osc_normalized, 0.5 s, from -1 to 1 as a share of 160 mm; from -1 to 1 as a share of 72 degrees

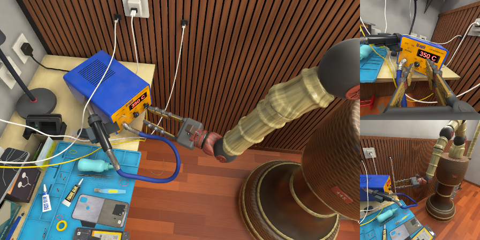R 494 -578 69, 38 -92 -7, -86 -38 33, 35. Camera 718 -174 804, -34 -39 -86, -77 63 2

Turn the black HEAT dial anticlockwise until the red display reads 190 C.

[0.079, -0.103, -0.088, -0.005, 0.002, 0.000, 0.47]
